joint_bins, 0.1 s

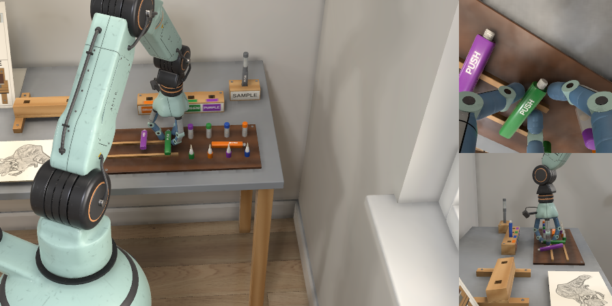R joints -5 33 105 2 38 65, 441 53 827, -10 3 -100, 47 -88 -7, 29, tips 0 -22 147, 20 12 146, -20 11 147. Torso joints 250. Base. Camera -658 -606 2015, 65 29 -70, 41 -91 1

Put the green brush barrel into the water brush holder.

128 128 128 128 128 128 36 128 130 128 127 127 128 129 127 128 128 128 128 128
